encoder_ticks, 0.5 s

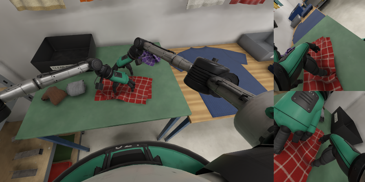R joints 63 12 -67 46 92 -61 -63, 566 -3 915, 0 1 -100, 13 99 1, 85, tips 15 -3 125, 23 97 126, 7 97 126, -9 41 66, -21 40 59. L joints 64 33 -85 86 95 -50 -48, 443 8 913, 0 -1 -100, 0 100 -1, 82, tips 15 2 124, 24 -95 125, 6 -95 125, -10 -41 66, -22 -39 60. Torso joints 377. Base. Head -9 54. Camera 80 -11 1423, 56 -9 -83, -15 -99 0
2759,2181,1287,2573,3090,1356,1333,85,15,-3,125,23,97,126,7,97,126,-9,41,66,-21,40,59,2771,2429,1083,3031,3129,1481,1500,82,15,2,124,24,-95,125,6,-95,125,-10,-41,66,-22,-39,60,377,0,0,2048,1950,2667

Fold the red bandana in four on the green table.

2770,2195,1291,2602,3087,1340,1358,85,15,-4,125,23,97,126,6,97,125,-10,41,67,-21,39,60,2786,2438,1092,3052,3130,1463,1518,84,15,2,124,23,-96,125,6,-96,125,-10,-40,66,-21,-39,59,377,0,0,2048,1950,2667
